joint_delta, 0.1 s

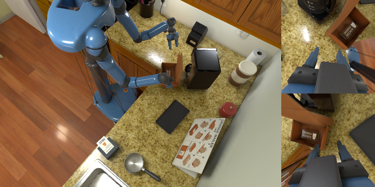R joints -4 17 105 21 -103 -18, 570 -105 169, 27 37 -89, 53 -83 -18, 59. L joints 19 17 108 29 -112 -54, 544 273 186, 30 -37 -88, -75 -66 2, 60. Torso joints 815. Base. Camera 476 -874 1458, -8 44 -90, 97 22 2

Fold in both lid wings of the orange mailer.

R526522472530490390500 B500500500
